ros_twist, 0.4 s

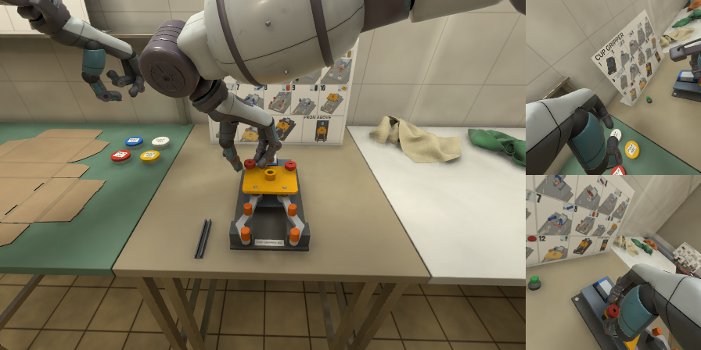R 722 44 91, 0 0 -100, 42 -91 0, 31, tips 21 32 153, 34 84 155, 9 84 154. L 823 338 195, 0 0 -100, -87 50 0, 8, tips 24 -38 133, 26 -78 136, 8 -54 93. Base. Camera 265 3 392, 80 2 -60, 2 -100 0

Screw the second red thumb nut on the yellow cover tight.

right_twist: {linear: {x: -0.002, y: -0.002, z: 0.003}, angular: {x: -0.01, y: 0.00, z: 2.01}}
right_gripper: {position: 0.032}
right_thumb: {thumb_x: 0.000, thumb_y: 0.000, thumb_z: 0.000}
right_index: {index_x: 0.000, index_y: 0.000, index_z: 0.000}
right_middle: {middle_x: 0.000, middle_y: 0.000, middle_z: 0.000}
left_twist: {linear: {x: 0.000, y: 0.000, z: 0.000}, angular: {x: 0.00, y: 0.00, z: 0.00}}
left_gripper: {position: 0.007}
left_thumb: {thumb_x: 0.000, thumb_y: 0.000, thumb_z: 0.000}
left_index: {index_x: 0.000, index_y: 0.000, index_z: 0.000}
left_middle: {middle_x: 0.000, middle_y: 0.000, middle_z: 0.000}
cmd_vel: {linear: {x: 0.000, y: 0.000}, angular: {z: 0.000}}
